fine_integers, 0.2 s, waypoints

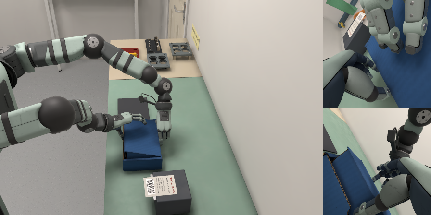R 501 166 90, 43 20 -88, 72 52 47, 81, tips 12 -8 104, 18 89 104, 3 89 105, -10 90 102. L 611 160 50, 0 0 -100, -11 99 0, 22, tips 13 -15 104, 13 -63 105, 6 -36 62, -8 -34 55. Base. Camera 603 -710 878, 1 79 -61, 100 2 3
50054,16639,8964,12971,24698,5657,8060,1163,-794,10365,1774,8857,10442,299,8948,10500,-1009,9013,10220,61056,16025,5024,-1728,31361,-25,2250,1306,-1479,10445,1312,-6341,10520,569,-3636,6195,-837,-3392,5514,0,0,0

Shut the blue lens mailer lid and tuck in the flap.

48914,16376,9059,13093,24864,5565,7949,890,-304,10448,1788,8889,10399,293,8967,10497,-1004,9030,10216,60818,16006,4972,-1647,31393,-17,2165,1471,-1507,10450,1449,-6195,10521,568,-3636,6182,-835,-3392,5524,-2,-3,-2
